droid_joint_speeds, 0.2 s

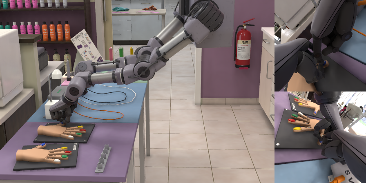R joints 42 -16 45 19 -62 -47, 641 -10 32, -4 9 -100, 64 77 4, 0, tips 27 83 88, 27 111 121, 5 40 64, -11 38 59, -27 36 55. L joints 43 -16 38 2 -46 -22, 683 52 22, 2 -2 -100, -88 47 -3, 2, tips 15 -33 109, 22 -55 109, 5 -45 63, -12 -43 56, -28 -40 51. Torso joints 498. Base. Camera 346 1871 739, -1 -95 -30, -100 2 -2

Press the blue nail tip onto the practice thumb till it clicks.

[0.02, 0.00, -0.04, -0.02, 0.00, 0.04, 1.00, 0.000, 0.000, 0.000, 0.000, 0.000, 0.000, 0.000, 0.000, 0.000, 0.000, 0.000, 0.000, 0.000, 0.000, 0.000, -0.02, 0.00, 0.03, 0.00, -0.01, 0.00, 0.99, 0.007, -0.014, -0.008, 0.000, 0.006, -0.005, 0.000, 0.000, 0.000, 0.000, 0.000, 0.000, 0.000, 0.000, 0.000, 0.000, 0.000, 0.000, 0.00]
